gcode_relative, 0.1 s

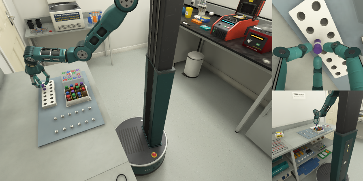R 621 -120 80, 0 0 -100, -65 76 0, 25, tips 0 -21 153, 19 11 153, -18 10 152. Base. Camera 238 793 705, -19 -73 -65, -97 25 0

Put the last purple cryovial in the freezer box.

G91 G1 X0.0 Y-0.1 Z-1.8 A0.0 B0.0 C0.0 S25.0
